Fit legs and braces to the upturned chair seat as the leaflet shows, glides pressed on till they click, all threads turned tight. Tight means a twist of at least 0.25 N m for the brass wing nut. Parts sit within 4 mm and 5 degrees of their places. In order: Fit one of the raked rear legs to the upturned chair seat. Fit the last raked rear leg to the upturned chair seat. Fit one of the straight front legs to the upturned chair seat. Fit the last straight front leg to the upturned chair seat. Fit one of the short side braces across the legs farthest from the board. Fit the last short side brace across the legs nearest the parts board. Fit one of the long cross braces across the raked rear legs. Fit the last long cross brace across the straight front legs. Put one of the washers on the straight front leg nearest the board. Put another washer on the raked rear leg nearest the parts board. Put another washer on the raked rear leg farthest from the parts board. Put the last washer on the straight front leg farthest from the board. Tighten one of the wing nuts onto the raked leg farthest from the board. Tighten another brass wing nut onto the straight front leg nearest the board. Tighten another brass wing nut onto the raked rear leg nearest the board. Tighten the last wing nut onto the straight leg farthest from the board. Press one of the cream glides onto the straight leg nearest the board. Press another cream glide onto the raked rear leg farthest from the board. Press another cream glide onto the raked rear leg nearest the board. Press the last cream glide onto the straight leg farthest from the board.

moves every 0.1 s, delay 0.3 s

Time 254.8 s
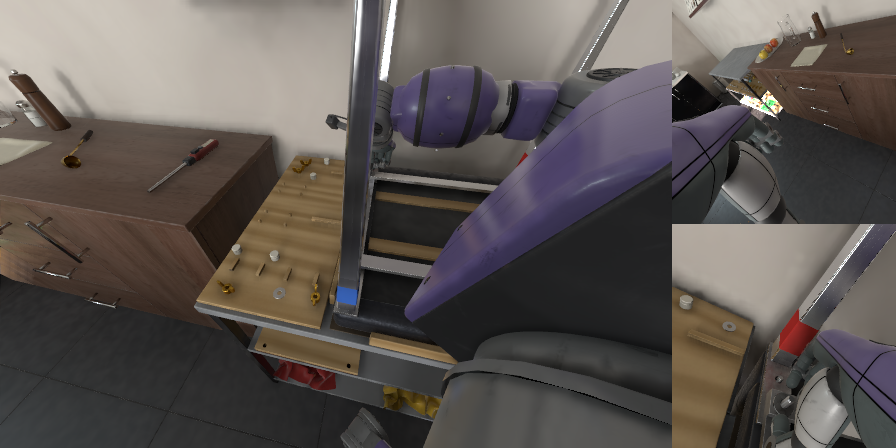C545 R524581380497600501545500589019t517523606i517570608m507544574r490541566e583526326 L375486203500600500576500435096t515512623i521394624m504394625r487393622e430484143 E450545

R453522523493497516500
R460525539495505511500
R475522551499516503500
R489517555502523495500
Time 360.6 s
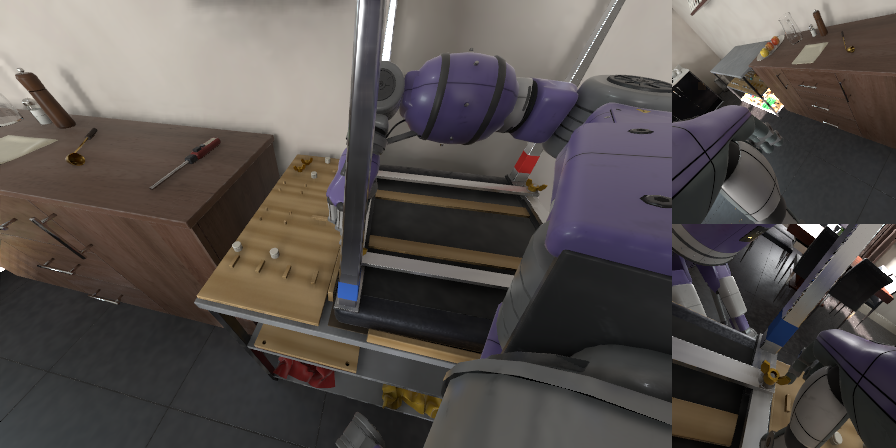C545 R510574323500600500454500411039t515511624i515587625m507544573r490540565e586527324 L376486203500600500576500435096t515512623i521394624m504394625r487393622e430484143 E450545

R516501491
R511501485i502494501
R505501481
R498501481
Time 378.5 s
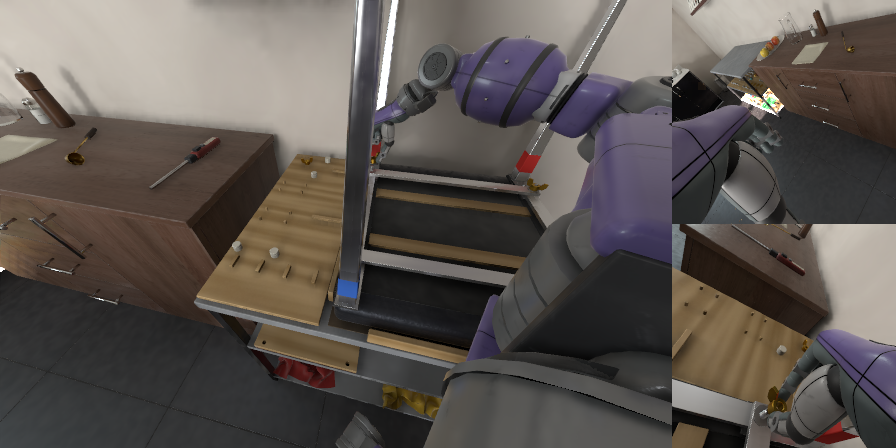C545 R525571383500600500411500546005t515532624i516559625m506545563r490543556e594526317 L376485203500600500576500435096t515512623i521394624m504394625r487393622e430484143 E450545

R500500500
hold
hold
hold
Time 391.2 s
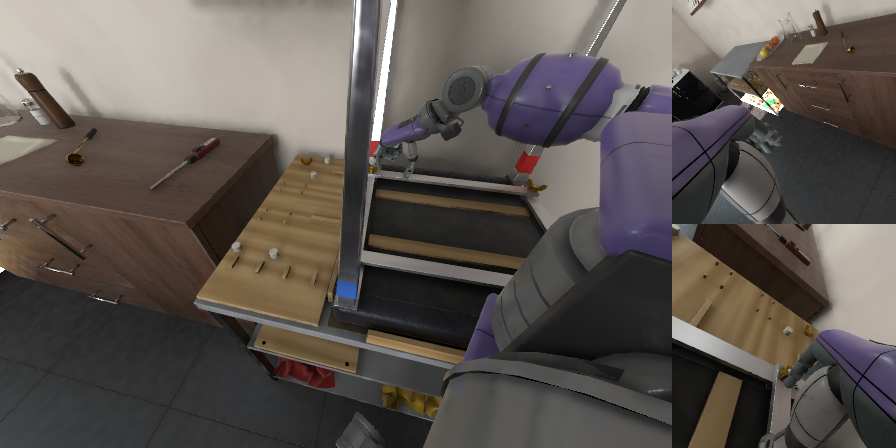C545 R536576375506599512412499547037t515510624i513581625m506543574r490540566e604526304 L376486203500600500576500435096t515512623i521394624m504394625r487393622e429484143 E450545

R488501491
R486501491i506501500
R485501491i507503501
hold
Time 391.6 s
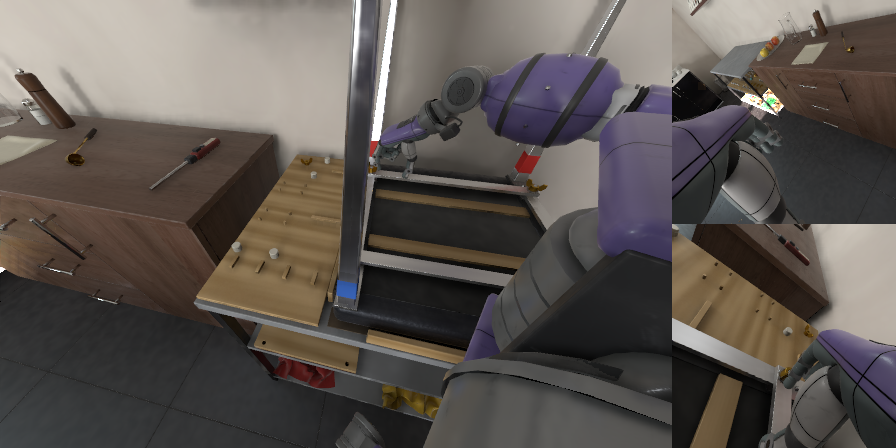C545 R536576375506599512412499548036t515510624i513580625m506543574r490540566e604526304 L376486203500600500576500435096t515512623i521394624m504394625r487393622e429484143 E450545

R489502492i507507501
Ri507509501
Ri508511501
Ri508512501
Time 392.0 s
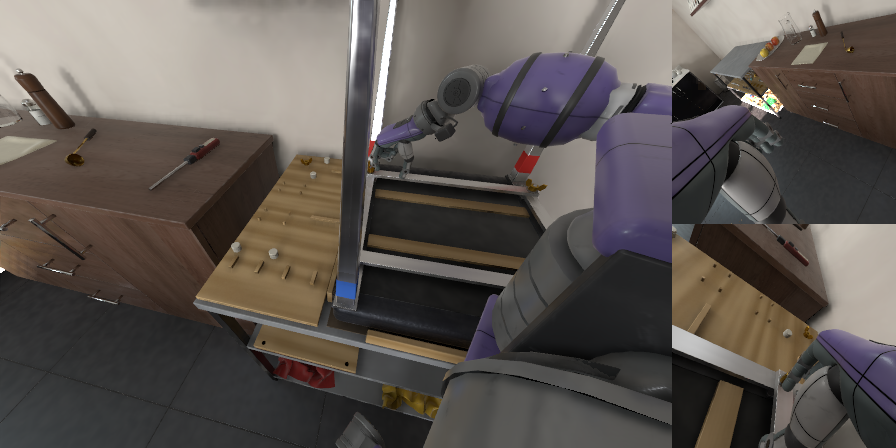C545 R534575374506599512413499549034t515510624i514576625m506543574r490540566e603525304 L376485203500600500576500435096t515512623i521394624m504394625r487393622e429484143 E450545

Ri509514501
Ri509515501
Ri510516500
Ri510516500
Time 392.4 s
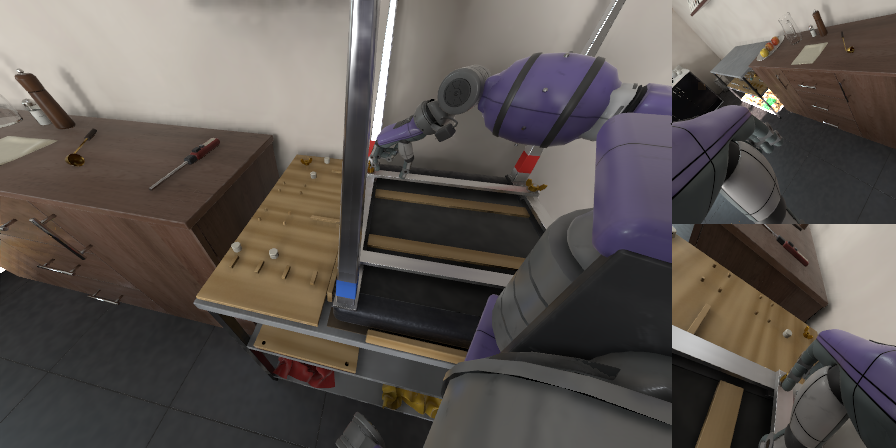C545 R534575374505599512413499549035t515510624i514577625m506543574r490540566e603525304 L376485203500600500576500435096t515512623i521394624m504394625r487393622e429484143 E450545

Ri510517500
Ri510518499
hold
Ri511519499
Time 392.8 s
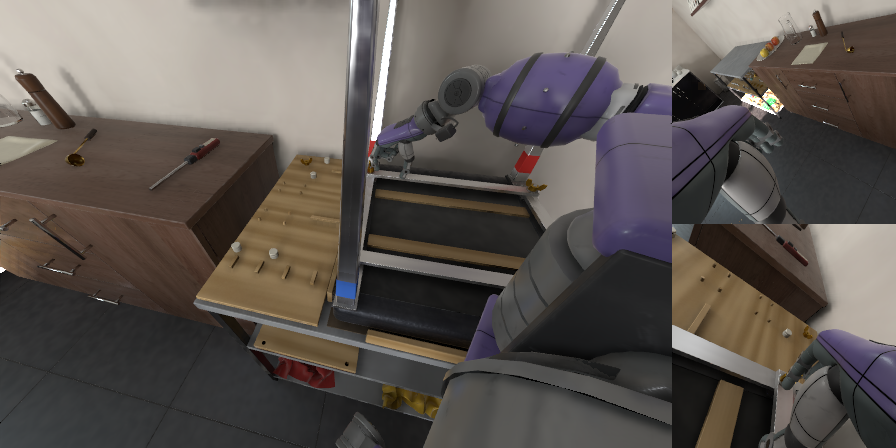C545 R534575374505599512413499549035t515510624i515578626m506543574r490540566e603525304 L376485203500600500576500435096t515512623i521394624m504394625r487393622e429484143 E450545

R489502493t500504500i504505501
R495502495t501509500i501498500
R502502496t500512500i500496500
R507503499t500504500i501495500
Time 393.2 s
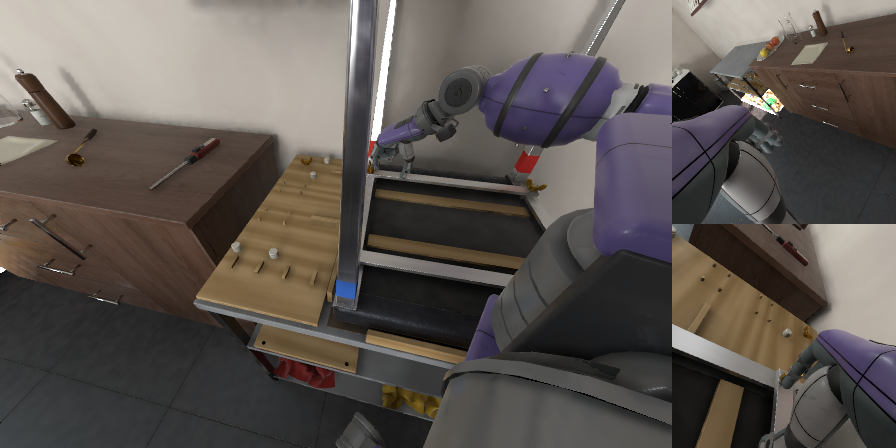C545 R534575374505599512413499549036t515510624i515579625m506543574r490540566e603525304 L376485203500600500576500435096t515512623i521394624m504394625r487393622e429484143 E450545

R508500503t500503500
R502487506500500499500t500499500i500499500
R491475508499502499500t500505499i500496499m500500499r500500499
R471478520498508499500t500501500i500498500m500500501r500500501
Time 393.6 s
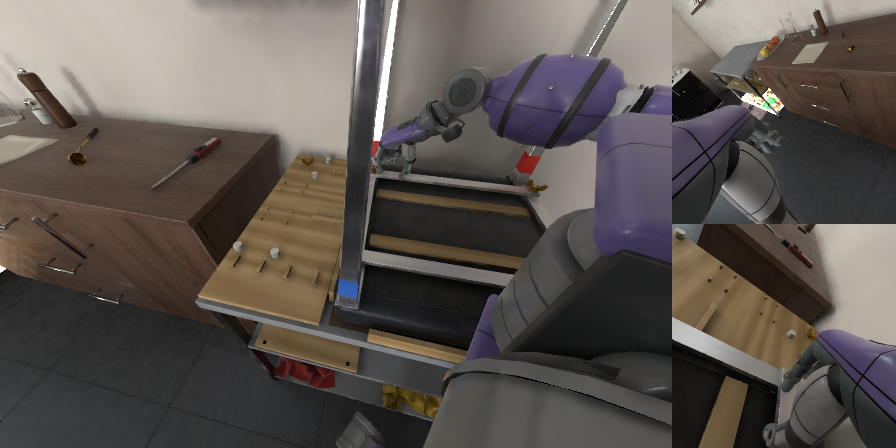C545 R537576374505599511411499546023t515520624i515573625m506543574r490540566e604525303 L375486203500600500576500435096t515512623i521394624m504394625r487393622e430484143 E450545

R454489532497514499500t500502500m500500501r500500501
R446503540495519499500t500506499i500494499m500500499r500500499
R446512543495522500500t500501500i500499500m500501500r500500499
R449519543495524501500t500505499i500495499m500500499r500500499
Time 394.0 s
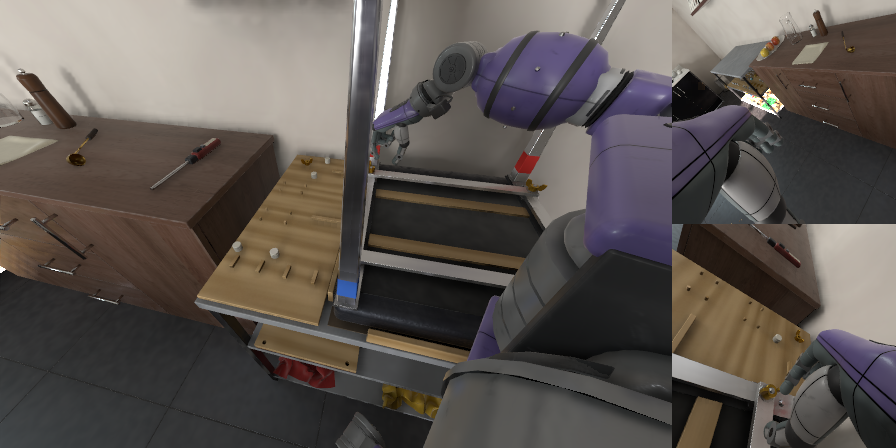C545 R529568380507599509415501553020t515522624i515571625m506543574r490540566e600525309 L376486203500600500576500435096t515512623i521394624m504394625r487393622e429484143 E450545

R450523545496525502500t500498501i500503501m500500501r500500501
R452527545499526502500e436511530
R454528546501527503500
R456523545504526504500
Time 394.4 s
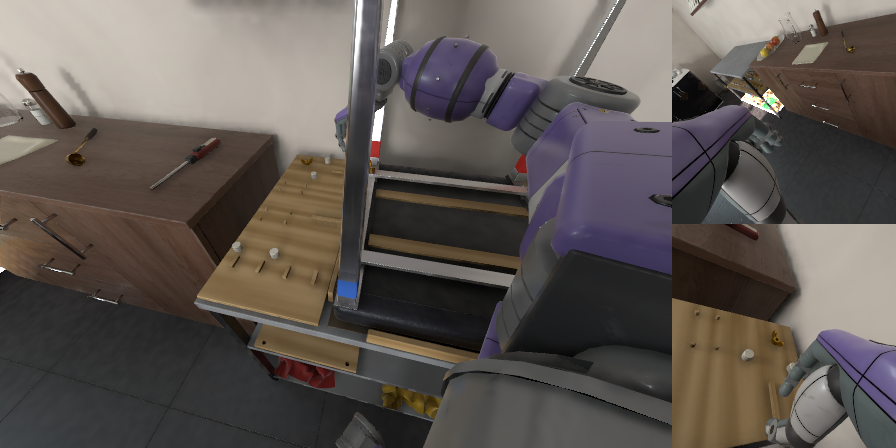C545 R508573397508600497435507576014t515526624i515567625m506543573r490540565e579529329 L376486203500600500576500435096t515512623i521394624m504394625r487393622e430484143 E450545

R457523542505524504500
R463518535506516502500
R472514525505508501500
R485507514
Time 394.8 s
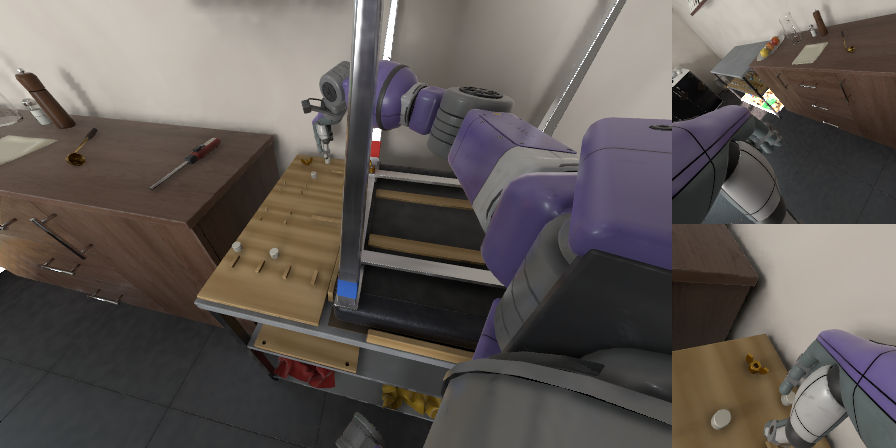C545 R489584416502600495467505594018t515523625i516570626m506543574r490540566e551534339 L376486203500600500576500435096t515512623i521394624m504394625r487393622e430484143 E450545

hold
hold
hold
R495505500
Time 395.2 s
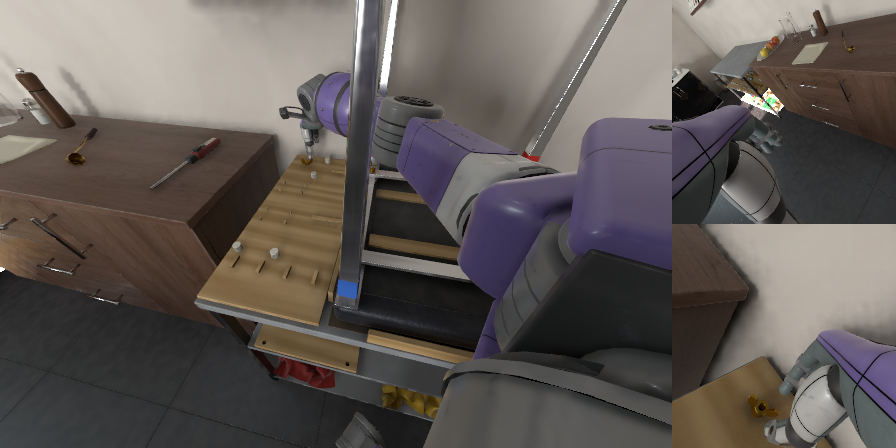C545 R479589425500600499478501597018t515523625i516570626m506543574r490540566e528537339 L376486203500600500576500435096t515512623i521394624m504394625r487393622e430484143 E450545

R491509500500501499500
R492513500
R497514500
R500513501
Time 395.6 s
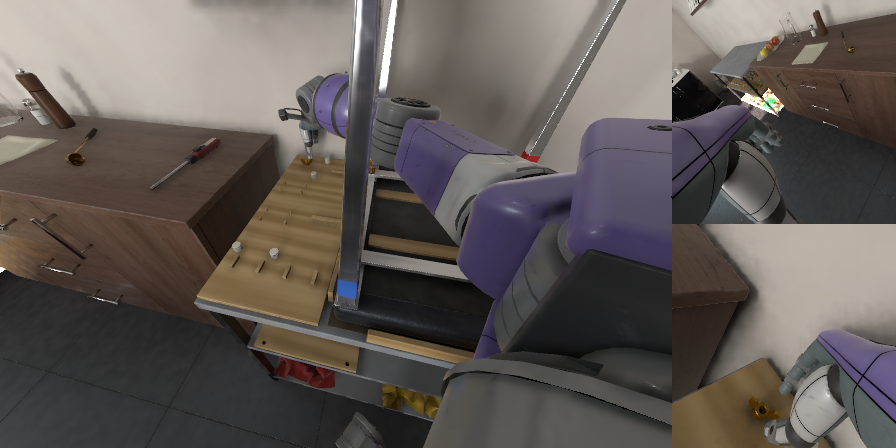C545 R478590425500600500478500597018t515523625i516570626m506543574r490540566e527537339 L376486203500600500576500435096t515512623i521394624m504394625r487393622e430484143 E450545

R500510500
R500506500
R501503500
hold
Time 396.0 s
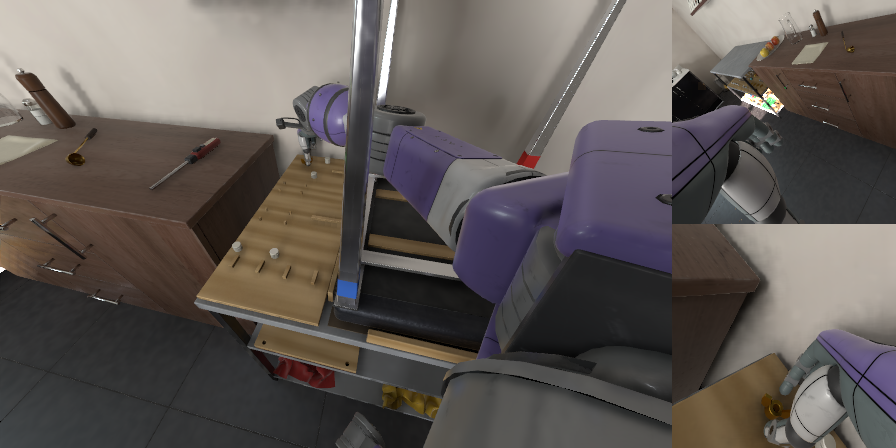C545 R477595425501600500478500598018t515523625i516570626m506543574r490540566e522539338 L376486203500600500576500435096t515512623i521394624m504394625r487393622e429484143 E450545

R500501500
hold
hold
Rt500504500i500497500
Rt500506500i500494500
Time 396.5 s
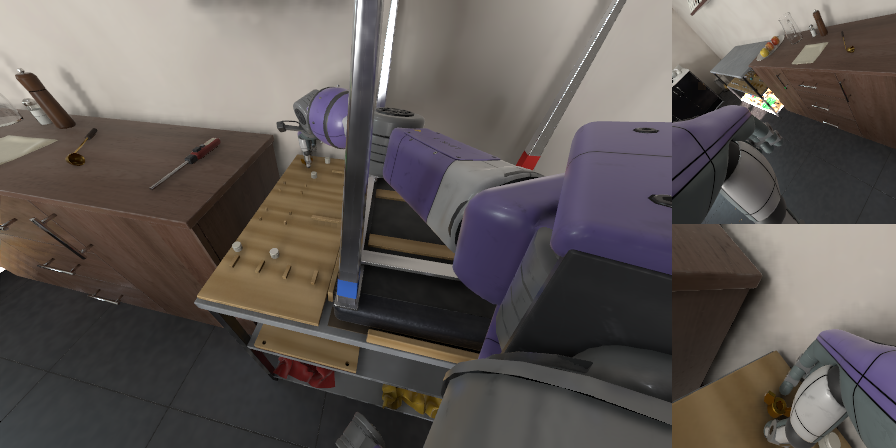C545 R477597425501600500478500598018t515523625i516570626m506543574r490540566e522540338 L376486203500600500576500435096t515512623i521394624m504394625r487393622e430484143 E450545

Rt500506500
R500500500t500505500i500494500
Rt500505500i500494500
Rt500505500i500494500
Rt500503500
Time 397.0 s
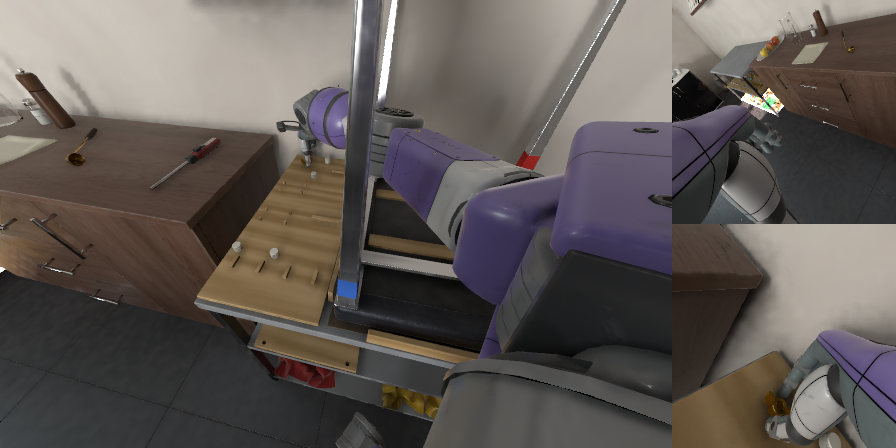C545 R477596425500600500478500598011t515529625i516566626m506543574r490540566e522540338 L376486203500600500576500435096t515512623i521394624m504394625r487393622e430484143 E450545

Rt500505498i501494498m500500499r500500499
Rt501510497i502489496m500500497r500500497
Rt501513495i502486495
Rt501511496i502489496m500500497r500500497
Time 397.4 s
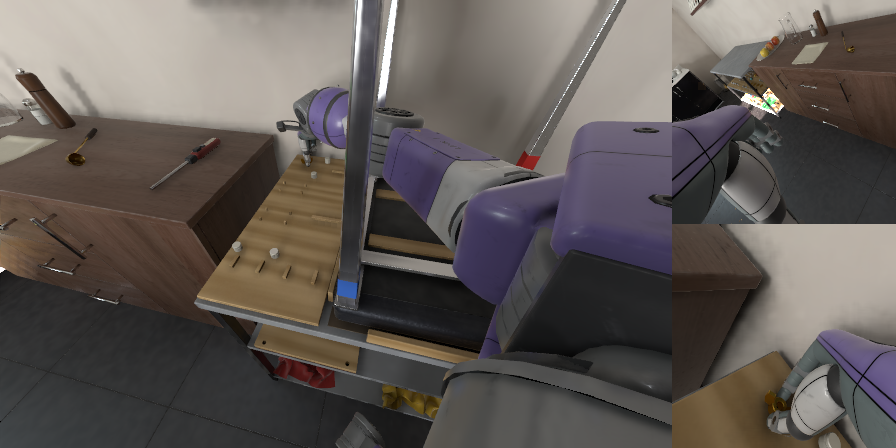C545 R477596425500600500478500598006t515532625i515562626m506543574r490540566e522540338 L376486203500600500576500435096t515512623i521394624m504394625r487393622e430484143 E450545

Rt500507498i501494498m500500497r500500497
Rt500505499i501495499m500500497r500500497
Rm500500497r500500497
Rm500500497r500501498
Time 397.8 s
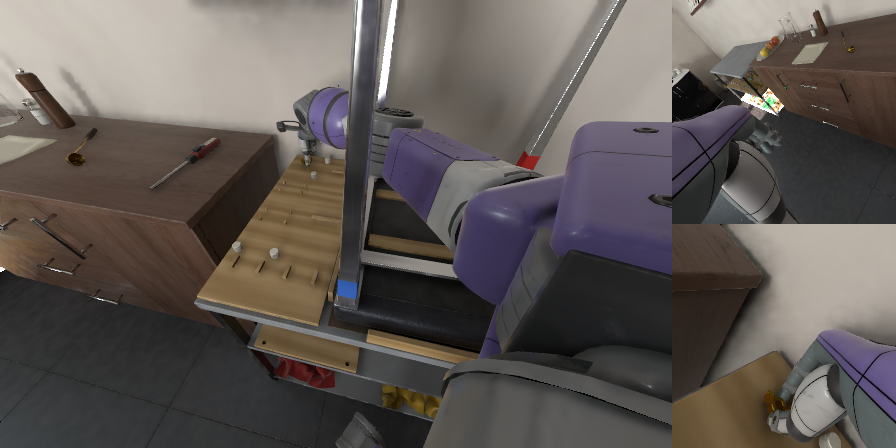C545 R477597425501600500478500598004t515533624i516560625m507544571r490540563e522540338 L376486203500600500576500435096t515512623i521394624m504394625r487393622e430484143 E450545

hold
hold
R500493500
R500485500
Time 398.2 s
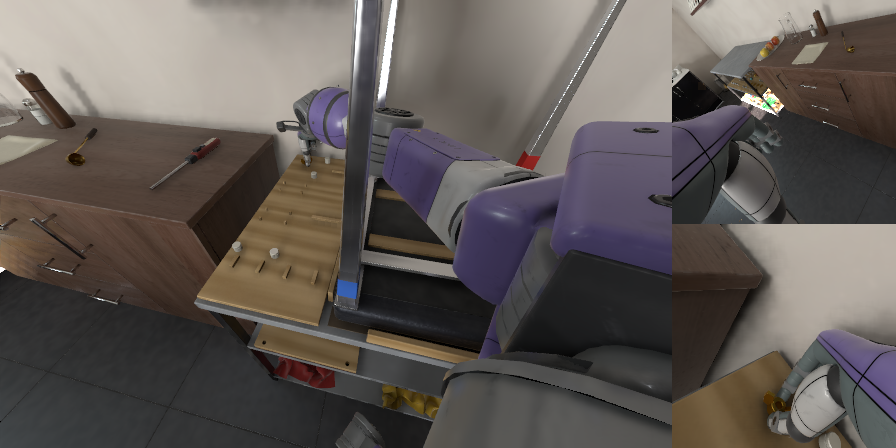C545 R477596425501600500478500598005t515532624i516560626m507544567r490541559e522540338 L376486203500600500576500435096t515512623i521394624m504394625r487393622e430484143 E450545

R500474498
R500466494e519483505
R502459487
R503459479500499500500t501507498
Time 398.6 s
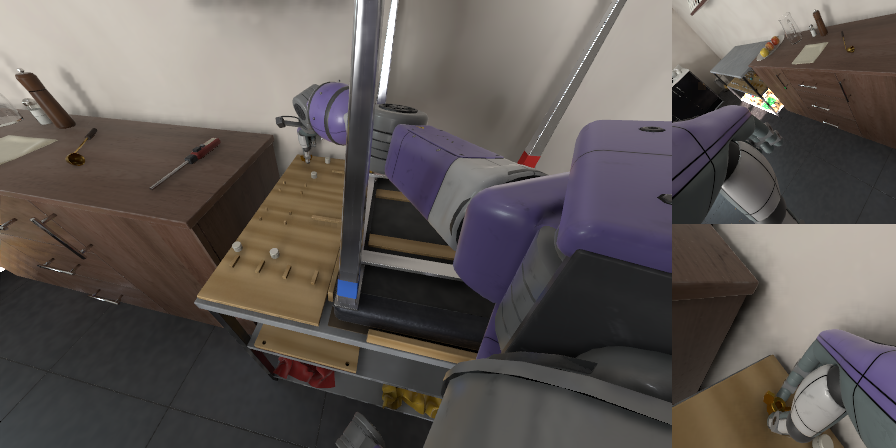C545 R477593425501600500479500598005t515532624i516560626m507544566r490541559e523539338 L376486203500600500576500435096t515512623i521394624m504394625r487393622e430484143 E450545

R505459468499497499500t502508498i501493498m500501499r500501499
R506463459499494499500t502509497i501491497m500501498r500501498
R506469451498490499500t501510497i501490496m500501498
R506473444498485499500t501511497i502489496m500500498r500501498
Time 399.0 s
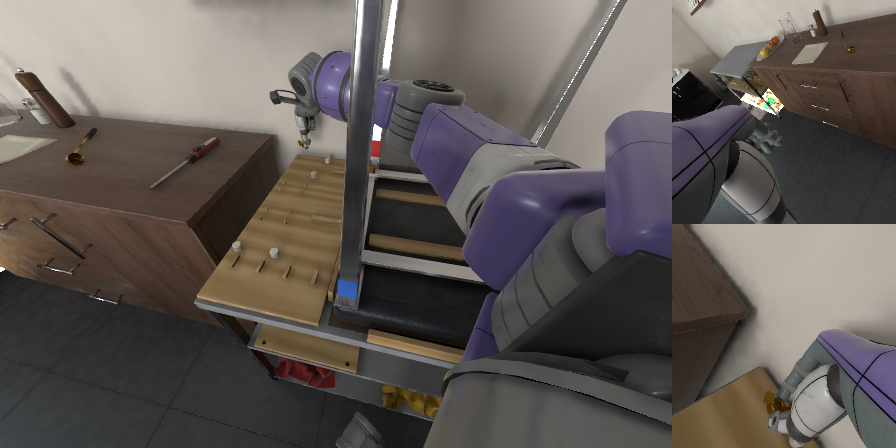C545 R478576418501600501477499597005t515532624i516561626m507544566r490541559e534532340 L376485203500600500576499435096t515512623i521394624m504394625r487393622e430484143 E450545

R505476439498480498500t501513496i502488496
R504480440498476499500m500500499e534493492
R502481441498474500500e531493491
R500482444498474501500m500500499
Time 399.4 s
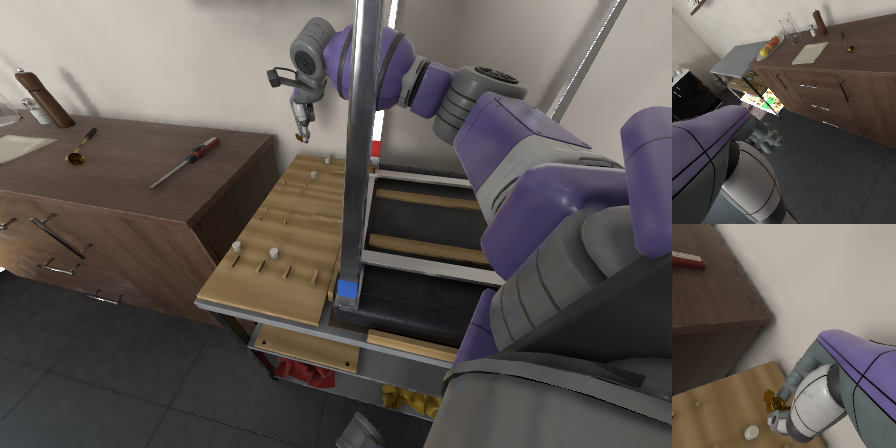C545 R480563397502600501462500592004t516533624i516560625m507545564r490543556e552528339 L376485203500600500576499435096t515512623i521394624m504394625r487393622e430484143 E450545

R496481453499476501500
R494480463499480502500
R493482475499486502500
R493485483499491501500
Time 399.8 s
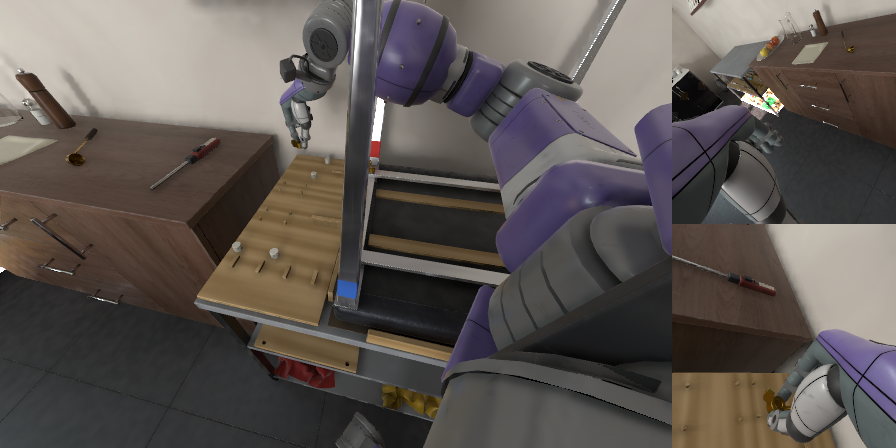C545 R481556373502600501432501573004t516533624i516560625m507545563r490543556e565526335 L375486203500600500576499435096t515512623i521394624m504394625r487393622e430484143 E450545

R495491492t500510497i501490497
Rt500506498i501494498
Rt500504499i501495499m500500501r500499501
R500500500m500500502r500499502
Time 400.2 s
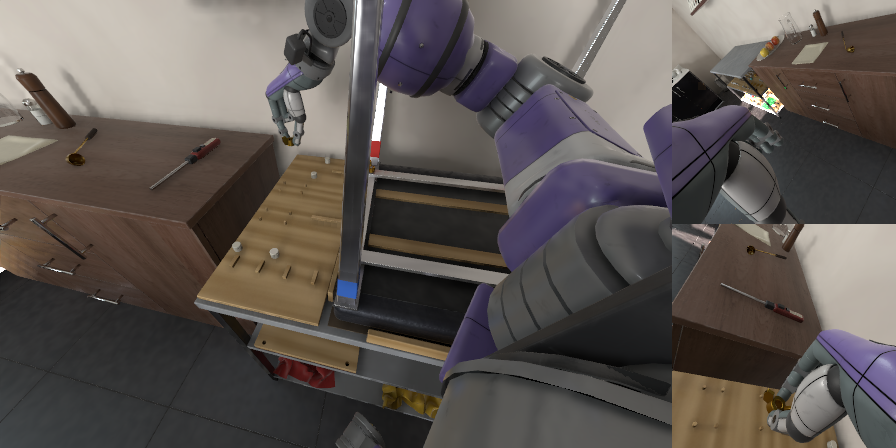C545 R478549363500600501420500560004t516533624i516560625m507545563r490543556e567525335 L376486203500600500576500435096t515512623i521394624m504394625r487393622e430484143 E450545

Rt500505499
Rm500500502
Re498509501 Le500501500
Re495515502
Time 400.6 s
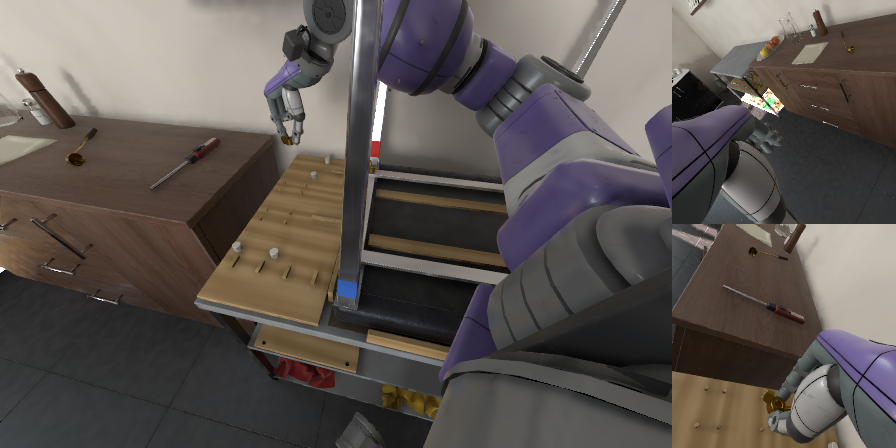C545 R478549363501600500420500560005t515532624i516561626m507545564r490542557e567525335 L376486203500600500576500435096t515512623i521394624m504394625r487393622e430484143 E450545

R500501500500499500500e495516502
Re493515502
R500500500500500500500e492517502
Re490519502
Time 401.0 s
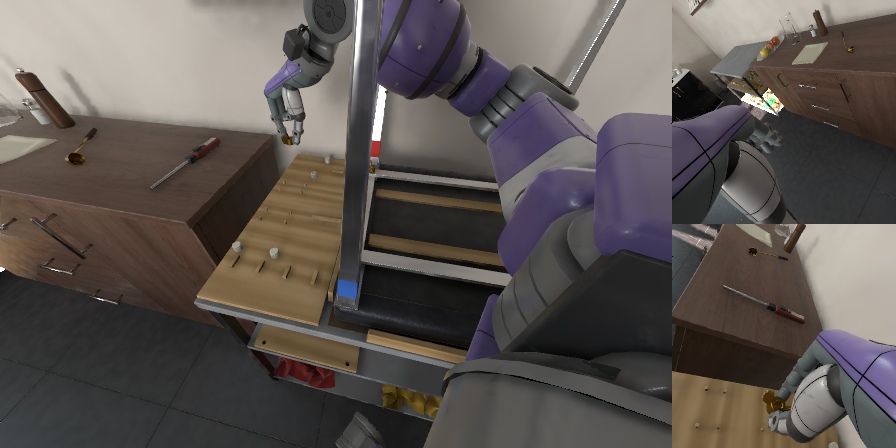C545 R478548363500600500420500560005t515532624i516561626m507545565r490542558e566528335 L376485203500600500576500435096t515512623i521394624m504394625r487393622e430484143 E450545

Re488521502
Re485522502
Re482524501
Rr500500501e479526500
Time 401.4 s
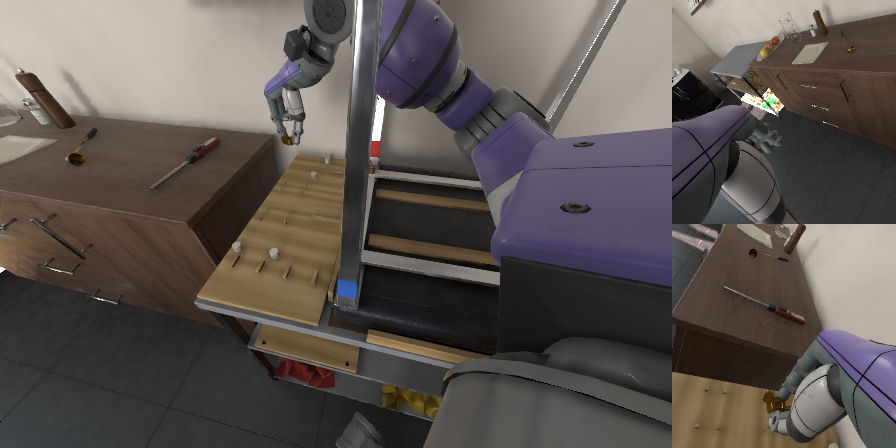C545 R478549363500600500420500559005t515532624i516561626m507545565r490542558e563535336 L376486203500600500576500435096t515512623i521394624m504394625r487393622e429484143 E450545

Rt501506499i501494498e475528499
Rt501507498i501492497e472528498
Rt501509497i501491497m500500499r500500499e469528496
Rt501510497i501491497m500500498r500501498e467525495
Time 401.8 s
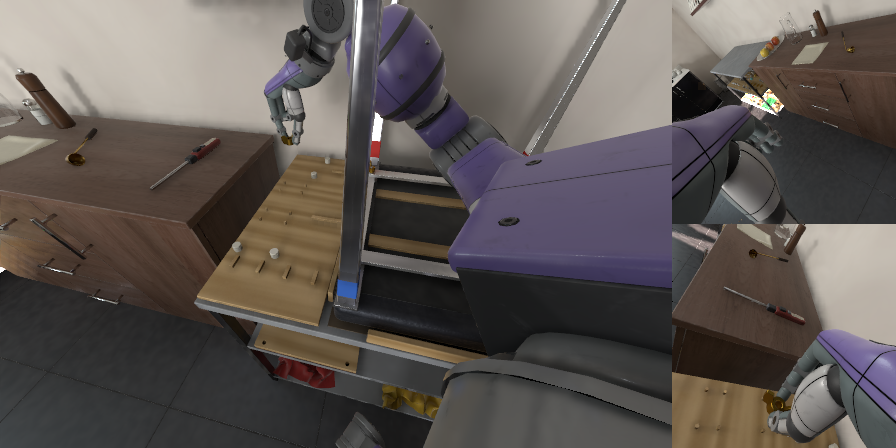C545 R478549363500600500420500559005t515532624i516561626m507545565r490542558e556545336 L376486203500600500576500435096t515512623i521394624m504394625r487393622e430484143 E450545

Rt501512497i501489497e471518495
Rt501512496i502488496r500501498
Rt501509497i502491497
Rt501505499i501495498
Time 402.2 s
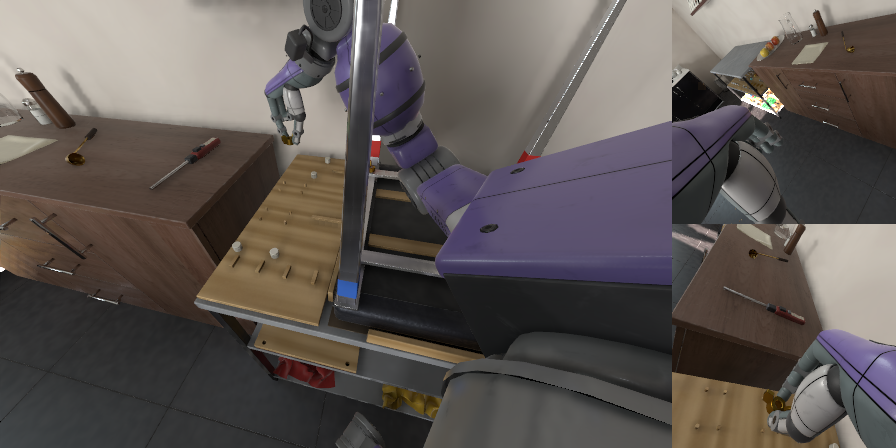C545 R478549363499600500420499559004t515533624i516560625m507545564r490543557e543557335 L376485203500600500576500435096t515512623i521394624m504394625r487393622e430484143 E450545

Rm499500501r500499501
Rt500505499r500499502
Rm500500502 L500499500
R500501500 L500496500
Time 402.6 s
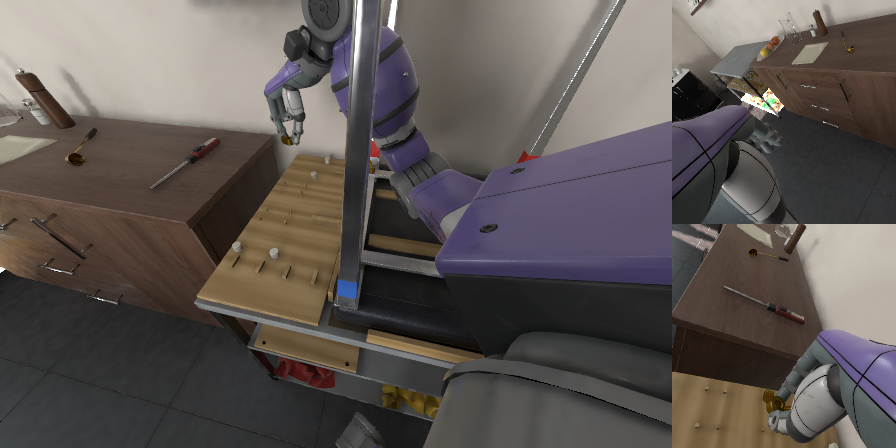C545 R478549363500600500420500559005t516533624i516560625m507545564r490543556e540559334 L376486203500600500576500435096t515512623i521394624m504394625r487393622e429484143 E450545

Re502499497 L501493500e502492500
Re504497495 L501490499e502489498
Re505495494 L501487499e502486498
Re507494494 L500485500e502484500
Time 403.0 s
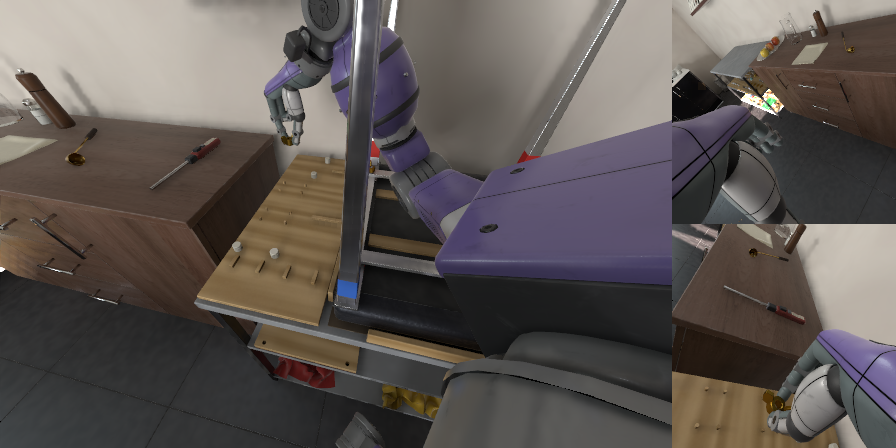C545 R478549363500600500420500559005t515533624i516560625m507545565r490543558e540559334 L375485203500600500576500435096t515512623i521394624m504394625r487393622e430484143 E450545

R500501500e507493493 L500483501e503481500
Re508492492 L500481500e503480500
Re508492492 L500480500e502479500
Re508491492 L500478500e502478500
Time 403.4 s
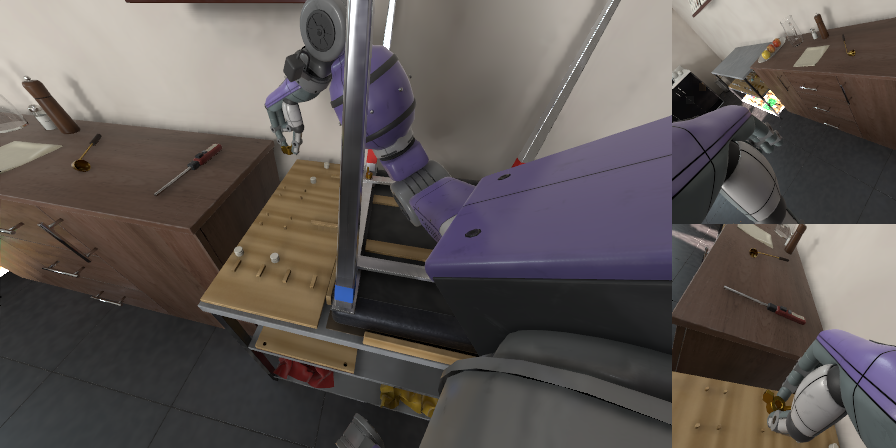C545 R477555364500600501419500559005t515533624i516560625m507545565r490543558e541563333 L375485204500600500576500435096t515512623i521394624m504394625r487393622e429484144 E450545

Re508490491 L500478500e503477500
Re508490491 L500478500e503477500
Re507490492 L500479500e502479500
Re507490492 L500479500e502479500
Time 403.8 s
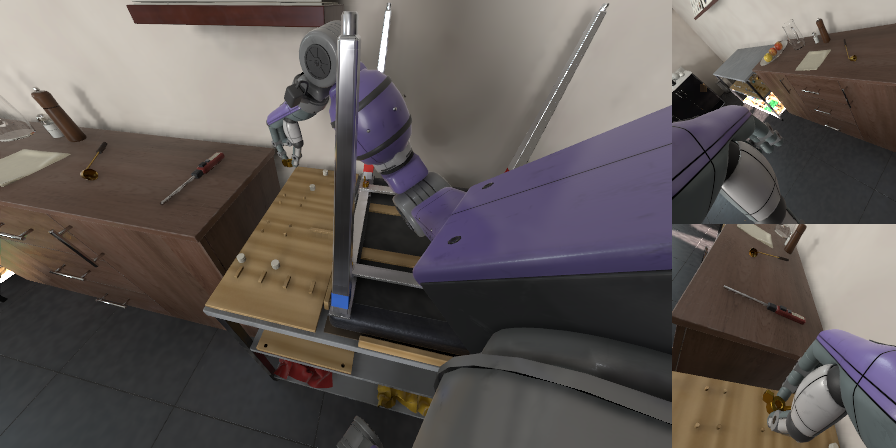C545 R475564366500600500420500559005t515533624i516560625m507545565r490543558e542568331 L373485205500600500576500435096t515512623i521394624m504394625r487393622e429484146 E450545

Re506490492 L500481500e502480500
Re505491493 L499483500e502482500
R500499500e504491494 L499485500e502484500
Re504492495 L499488500e501487500
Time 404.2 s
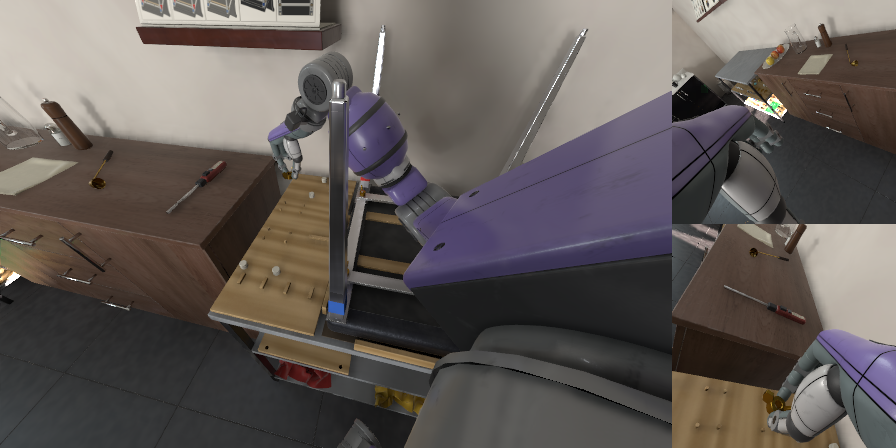C545 R474572367500600500420500559005t515533624i516560625m507545565r490543558e544572329 L372484206500600500576500435096t515512623i521394624m504394625r487393622e428483147 E450545

Re503494496 L500491501e501490500
R500499500 L500494501e500494500
Le500497500
hold
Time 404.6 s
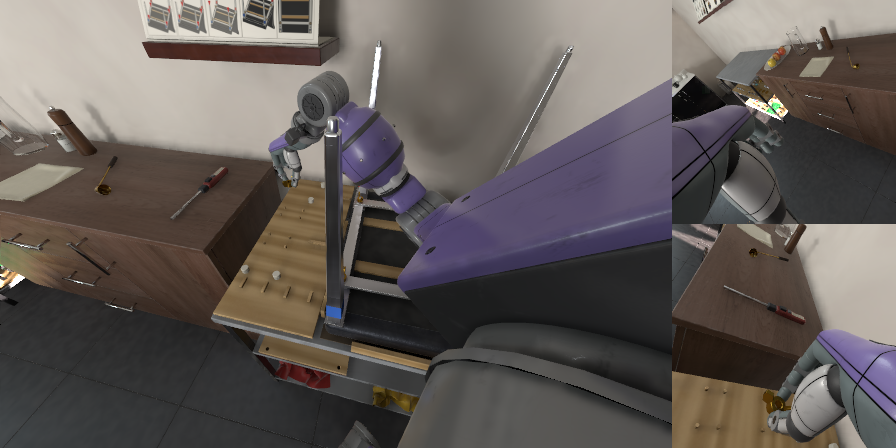C545 R473578368500600500420500559005t515533624i516560625m507545565r490543558e545575327 L370485207500600500576499435096t515512623i521394624m504394625r487393622e428482148 E450545

hold
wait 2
R501500500 B501501500
R503500500 B502502500
R504500501 L499500500 B503503500
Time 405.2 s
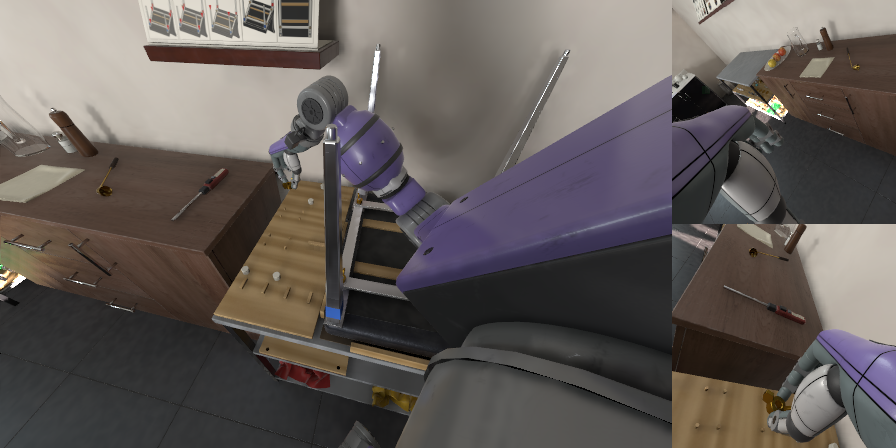C545 R472579368500600500420500559005t515533624i516560625m507545565r490543558e545575326 L370485208500600500576499435096t515512623i521394624m504394625r487393622e428482149 E450545

R506499501 B504504500
R508499501 B505505501
R509500501 B506506501
R510500502 B506508500
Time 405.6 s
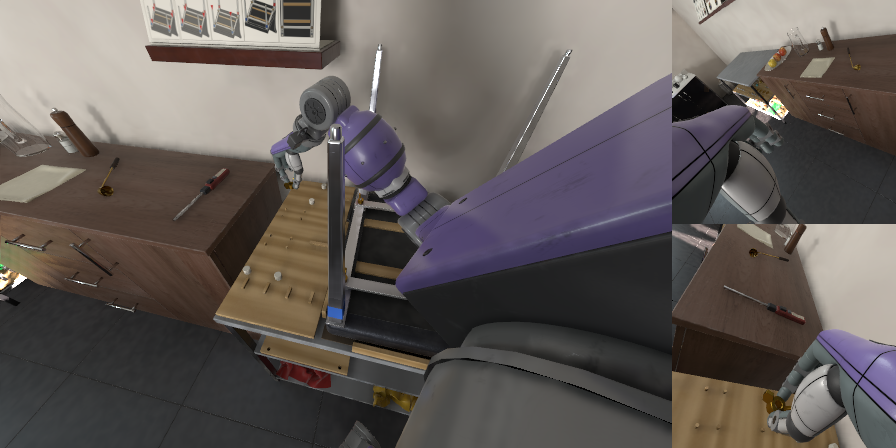C545 R474580368500600501419500559005t515533624i516560625m507545565r490543558e546575326 L370485208500600500576500435096t515512623i521394624m504394625r487393622e428482149 E450545

R512500502 B507509500
R513499501 B509509501
R514499502 B510510501
R515500503t501506498i500496499r500499501 B510511501
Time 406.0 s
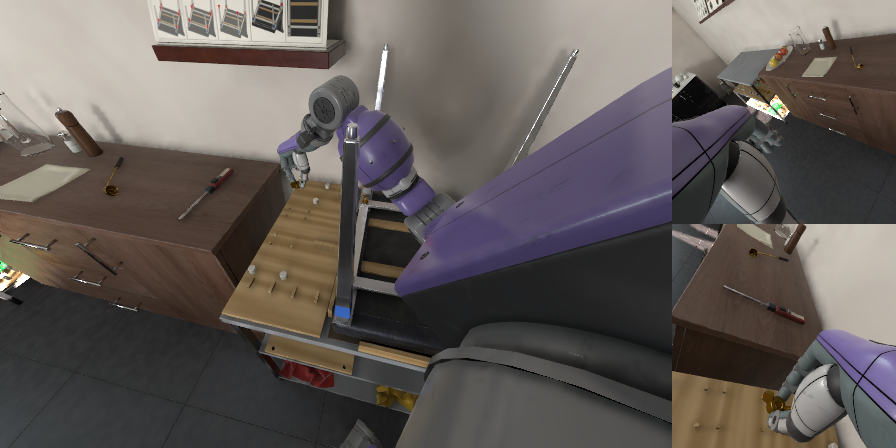C545 R478580369500600500420500559005t515533624i516560625m507545565r490543558e549575326 L370485208500600500576500435096t515512623i521394624m504394625r487393622e428482149 E450545

R515500502 B510511500
R516499502 B511512501
R517500503 B511512501
R517500503 B511512501
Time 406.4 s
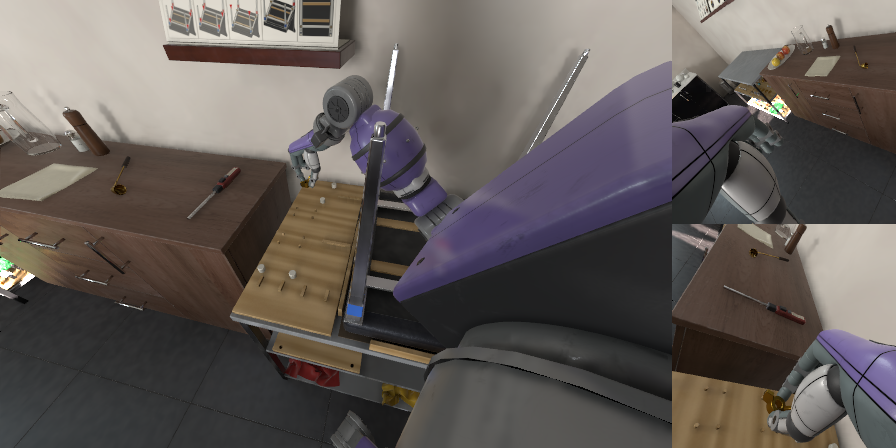C545 R484579369500600500420500559004t516533624i515561625m507545565r490542558e555575324 L370485208500600500576500435096t515512623i521394624m504394625r487393622e428482149 E450545

R518500502500501500500 B511513500
R518500502 B512513501
R517500502 B512513501
R516500503 B511512501
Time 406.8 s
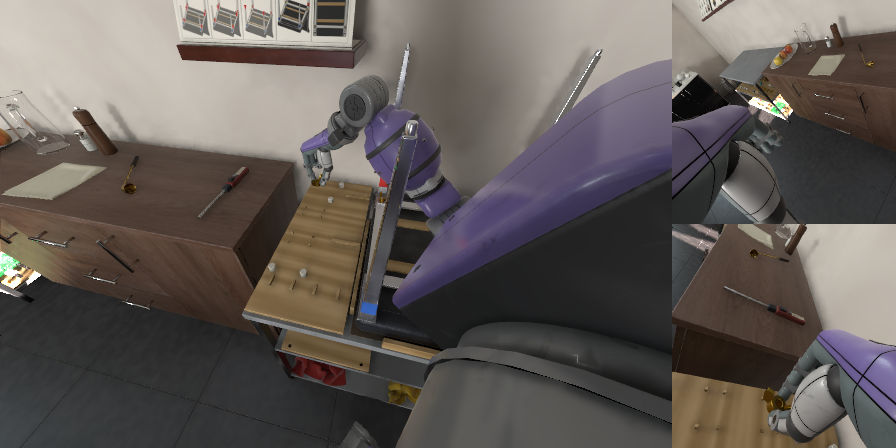C545 R491579370500600501420500559004t516534624i515561625m507545565r490542559e560575323 L370485208500600500576500435096t515512623i521394624m504394625r487393622e428482149 E450545

R518500503 B511512500
R517499502t500504499i501494498 B511512501
R516500502 B511512501
R514500502 B510511501
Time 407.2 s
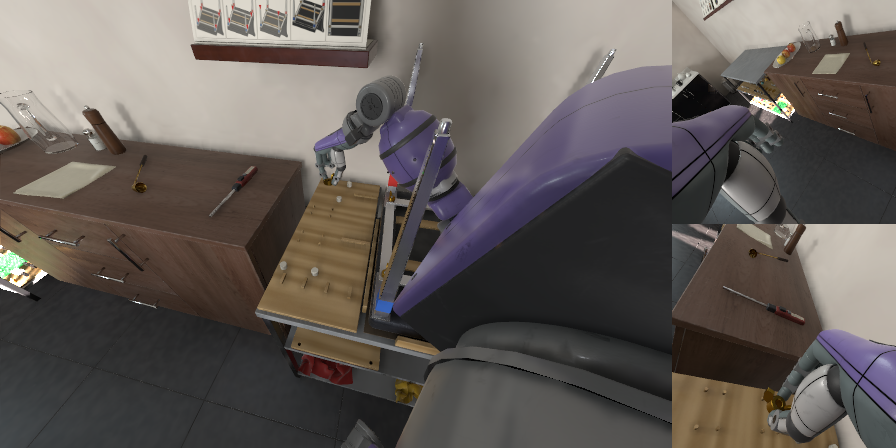C545 R498579371500600501420499560004t516534624i515561625m507545565r490542559e565575321 L370485208500600500576499435096t515512623i521394624m504394625r487393622e428482149 E450545

R513500502 B509509500
R514500502 B508509500
R512500502 B507508500
R510500501 B507507501
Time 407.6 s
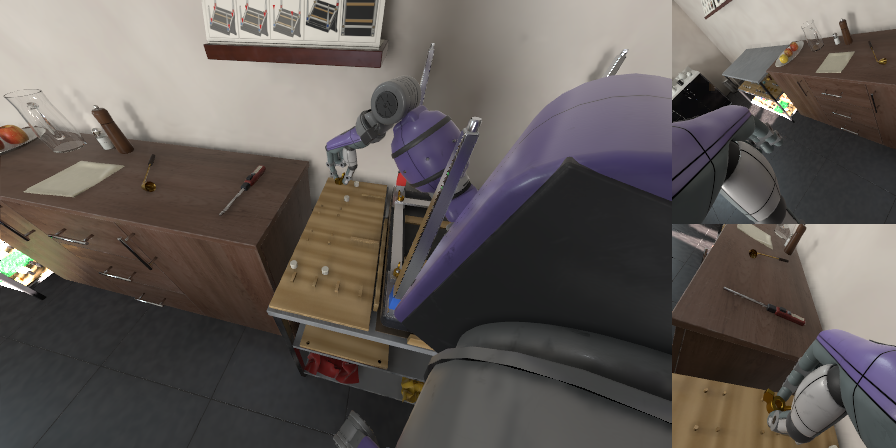C545 R505579372500600501420499560005t516533624i516561625m507545566r490542559e568576319 L370485208500600500576499435096t515512623i521394624m504394625r487393622e429482149 E450545

R509500501 B506506501
R507500501 B505506501
R506500501 B504505500
R504500500 B503503500
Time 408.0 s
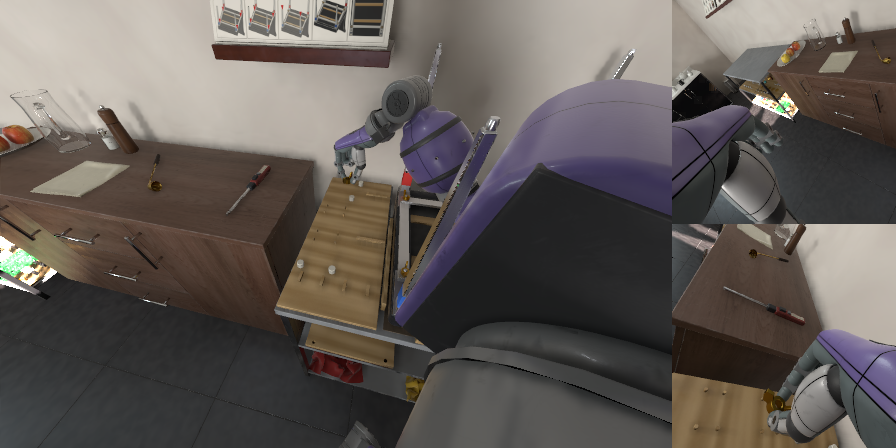C545 R510579373500600501420499560005t516533624i516561625m507545566r490542559e570576317 L370485208500600500576500435096t515512623i521394624m504394625r487393622e428482149 E450545

R503500500
hold
hold
hold
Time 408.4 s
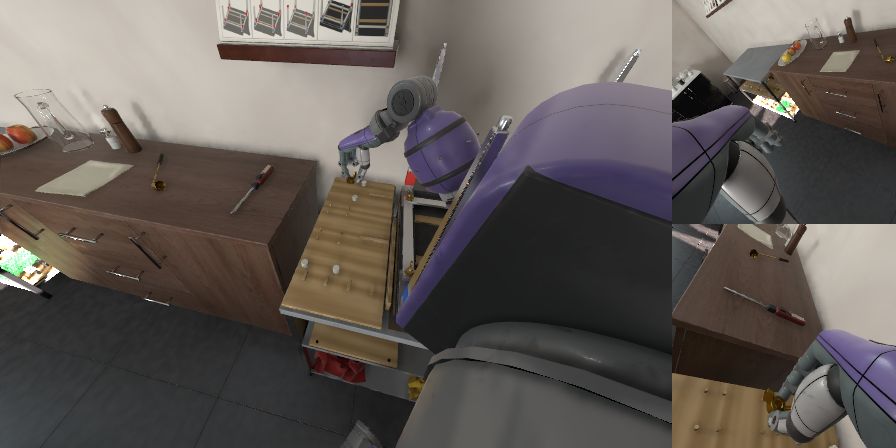C545 R512579373500600501420500560005t516533624i516561625m507545566r490542559e571576316 L370485208500600500576500435096t515512623i521394624m504394625r487393622e428482149 E450545

hold
hold
hold
R502500498
